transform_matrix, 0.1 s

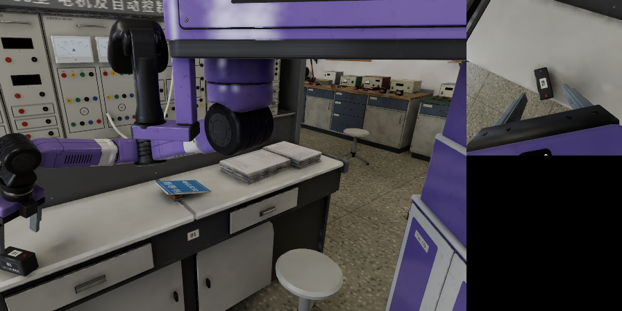R 891 87 114, 34 -5 -94, -15 -99 0, 85. Camera 222 626 582, 15 -93 -35, -99 -16 0
matrix: 0.930 -0.146 0.336 0.891 -0.137 -0.989 -0.052 0.087 0.340 0.002 -0.940 0.114; gripper: 0.085

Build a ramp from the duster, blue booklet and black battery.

matrix: 0.929 -0.146 0.339 0.905 -0.137 -0.989 -0.051 0.085 0.343 0.001 -0.939 0.077
